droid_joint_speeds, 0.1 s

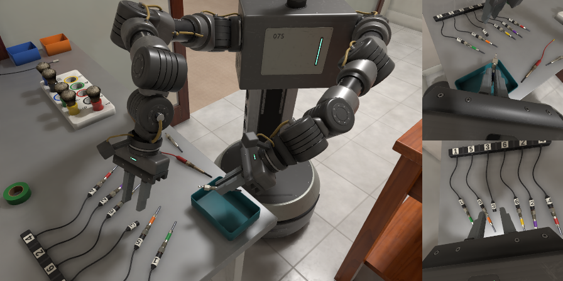R joints 120 37 -120 69 -77 3 156, 676 -462 83, 35 -25 -90, -59 -81 -1, 32. L joints 105 -23 -137 32 11 47 -59, 643 -270 82, 3 -77 -64, -100 2 -8, 7. Torso joints 498. Camera 1113 -308 645, -74 2 -67, 3 100 0

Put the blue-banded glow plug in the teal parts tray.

[0.18, -0.06, -0.24, 0.07, 0.08, 0.17, 0.09, 0.56, -0.02, 0.01, -0.16, 0.13, 0.08, -0.12, -0.18, 1.00, 0.001]
